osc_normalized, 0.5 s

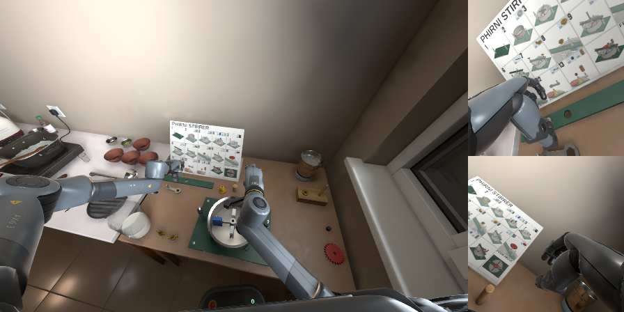R 529 -100 205, 57 -9 -82, 81 -15 57, 34, tips 17 21 124, 26 72 125, 6 72 125, -13 40 67. L 671 255 71, 5 -1 -100, -99 10 -5, 29, tips 17 -15 108, 27 -77 109, 6 -44 75, -13 -40 67. Base. Head -4 46. Camera 131 -6 753, 69 -5 -72, -7 -100 0

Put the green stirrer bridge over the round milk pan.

[0.000, 0.000, 0.000, 0.000, 0.000, 0.000, 0.30, 0.000, 0.000, 0.000, 0.000, 0.000, 0.000, 0.000, 0.000, 0.000, 0.000, 0.000, 0.000, 0.000, -0.058, -0.121, 0.001, 0.014, -0.014, 0.40, 0.000, 0.000, 0.000, 0.000, 0.000, 0.000, 0.000, 0.000, 0.000, 0.000, 0.000, 0.000, 0.000, 0.000, 0.000, 0.000, 0.000]
